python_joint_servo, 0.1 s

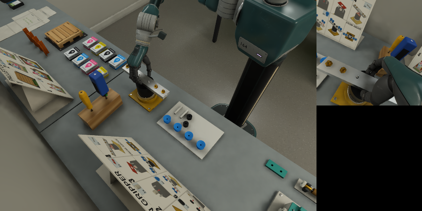R joints 92 79 -95 122 -103 49 -138, 485 -209 137, -4 26 -97, 98 19 1, 43, tips 15 19 124, 24 76 126, 6 77 126, -11 43 56, -22 42 51. Torso joints 638. Base. Camera 731 334 765, -28 -50 -82, -83 56 -6
arm.servo_j([1.603, 1.376, -1.659, 2.134, -1.800, 0.847, -2.409])
arm.gripper.move(0.043)
arm.move_thumb(0.015, 0.019, 0.124)
arm.move_index(0.024, 0.076, 0.126)
arm.move_middle(0.006, 0.077, 0.126)
arm.move_ring(-0.011, 0.043, 0.056)
arm.move_little(-0.022, 0.042, 0.051)
torso.move(0.638)
base.move(0.000, 0.000, 0.000)

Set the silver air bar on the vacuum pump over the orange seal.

arm.servo_j([1.626, 1.366, -1.637, 2.141, -1.785, 0.894, -2.389])
arm.gripper.move(0.051)
arm.move_thumb(0.015, 0.014, 0.124)
arm.move_index(0.024, 0.080, 0.126)
arm.move_middle(0.006, 0.080, 0.125)
arm.move_ring(-0.011, 0.042, 0.060)
arm.move_little(-0.022, 0.041, 0.053)
